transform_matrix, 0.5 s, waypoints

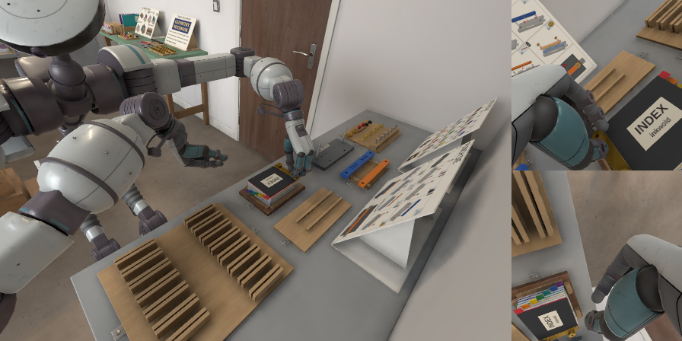R 496 216 143, 59 74 -33, -56 7 -83, 4, tips 21 41 153, 24 76 154, 9 54 93. L 653 414 77, 0 1 -100, -93 36 0, 8, tips 21 -42 153, 34 -72 154, 9 -70 154. Base. Camera 948 -196 584, -47 63 -62, 77 64 6
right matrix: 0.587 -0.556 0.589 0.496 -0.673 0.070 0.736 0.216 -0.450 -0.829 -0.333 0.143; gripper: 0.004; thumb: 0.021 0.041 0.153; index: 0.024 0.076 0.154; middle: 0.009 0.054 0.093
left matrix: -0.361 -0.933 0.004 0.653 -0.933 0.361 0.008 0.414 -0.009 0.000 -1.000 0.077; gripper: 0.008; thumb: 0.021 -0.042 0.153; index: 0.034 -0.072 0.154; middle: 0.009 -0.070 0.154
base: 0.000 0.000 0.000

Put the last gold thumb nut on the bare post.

right matrix: 0.587 -0.556 0.589 0.497 -0.673 0.070 0.736 0.216 -0.450 -0.828 -0.333 0.143
left matrix: -0.894 -0.448 0.003 0.655 -0.448 0.894 0.004 0.412 -0.004 0.002 -1.000 0.076; gripper: 0.000; thumb: 0.022 -0.054 0.150; index: 0.033 -0.066 0.152; middle: 0.008 -0.066 0.152
